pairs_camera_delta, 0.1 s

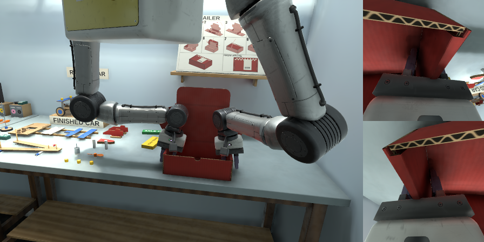R 178 157 811, 14 96 25, -98 10 16, 30. L -52 142 840, -22 93 30, -96 -25 7, 30. Base. Camera 395, 4 -96 -28

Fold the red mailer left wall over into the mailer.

R: position x=-3 y=-17 z=-7 rotation rx=+0.5 ry=-0.4 rz=+3.2 | L: position x=+0 y=-16 z=-6 rotation rx=-0.5 ry=+0.7 rz=-2.6 | base forward=+0 left=+0 turn_left=+0.0
